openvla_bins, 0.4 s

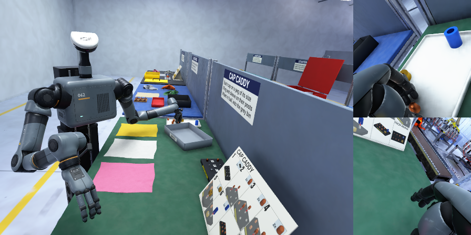R -310 295 719, -6 94 33, 74 27 -62, 96, tips 17 -13 122, 29 106 123, 6 107 125, -18 107 121. L 12 40 1835, -7 94 33, -44 27 -86, 26, tips 17 -26 124, 25 -68 125, 6 -68 125, -13 -40 66. Base. Camera 665, 6 -94 -33

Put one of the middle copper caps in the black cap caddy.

128 128 128 128 128 128 255 128 128 128 128 128 128 128 128 128 128 128 128 128 128 128 128 128 128 36 128 123 128 128 132 128 128 133 128 128 128 128 128 128 128
